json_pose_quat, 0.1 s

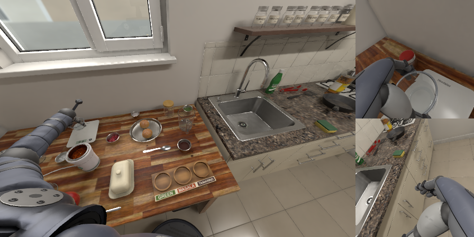R 351 -512 313, 67 47 -58, 46 -87 -18, 96, tips 15 -12 123, 21 106 124, 4 106 125, -13 107 122, -28 104 102. L 472 816 104, 32 13 -94, 6 -99 -12, 79, tips 15 1 124, 24 -94 125, 6 -93 125, -10 -43 56, -22 -42 51. Base. Head 16 44. Camera 129 23 678, 69 20 -69, 28 -96 0
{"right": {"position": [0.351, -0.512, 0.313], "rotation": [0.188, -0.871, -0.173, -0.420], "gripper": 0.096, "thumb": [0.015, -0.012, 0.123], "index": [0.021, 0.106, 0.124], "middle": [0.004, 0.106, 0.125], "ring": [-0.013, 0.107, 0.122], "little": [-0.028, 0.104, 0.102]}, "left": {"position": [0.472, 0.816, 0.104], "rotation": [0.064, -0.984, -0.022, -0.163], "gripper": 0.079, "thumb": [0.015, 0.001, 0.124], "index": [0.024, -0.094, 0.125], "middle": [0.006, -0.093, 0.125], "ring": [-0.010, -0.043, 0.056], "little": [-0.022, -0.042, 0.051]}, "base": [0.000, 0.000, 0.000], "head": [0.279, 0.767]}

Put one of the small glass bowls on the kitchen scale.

{"left": {"position": [0.476, 0.818, 0.086], "gripper": 0.065, "thumb": [0.016, -0.018, 0.126], "index": [0.022, -0.081, 0.126], "middle": [0.006, -0.086, 0.125]}}
